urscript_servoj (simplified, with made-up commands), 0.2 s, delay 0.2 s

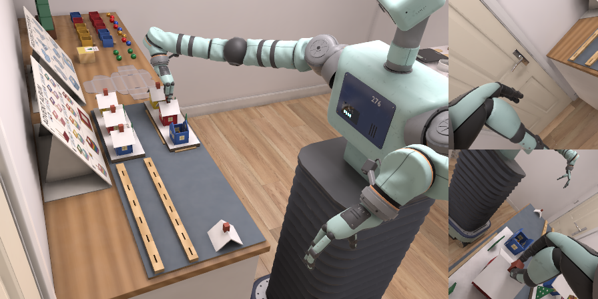R joints 45 63 -9 32 144 -143 -60, 429 -556 126, 1 2 -100, 2 100 2, 4, tips 13 27 104, 14 48 106, 5 38 53. L joints 67 104 -53 133 98 -74 77, 405 315 285, 0 0 -100, -100 0 0, 81, tips 13 10 103, 18 -89 104, 3 -90 105. Torso joints 318. Base. Camera 813 634 849, -37 -70 -60, -91 41 8
right: servoj([0.7905, 1.0960, -0.1613, 0.5522, 2.5151, -2.4883, -1.0504])
right: rq_move(243)
right: set_thumb([0.013, 0.027, 0.104])
right: set_index([0.014, 0.048, 0.106])
right: set_middle([0.005, 0.038, 0.053])
left: servoj([1.1716, 1.8110, -0.9314, 2.3266, 1.7165, -1.2957, 1.3502])
left: rq_move(0)
left: set_thumb([0.013, 0.010, 0.103])
left: set_index([0.018, -0.089, 0.104])
left: set_middle([0.003, -0.090, 0.105])
set_torso([0.318])
set_base([0.000, 0.000, 0.0000])

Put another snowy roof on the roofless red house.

right: servoj([0.7915, 1.0836, -0.1572, 0.5330, 2.4879, -2.4708, -1.0797])
right: rq_move(255)
right: set_thumb([0.014, 0.038, 0.101])
right: set_index([0.015, 0.037, 0.102])
right: set_middle([0.005, 0.037, 0.053])
set_base([0.000, 0.000, 0.0001])
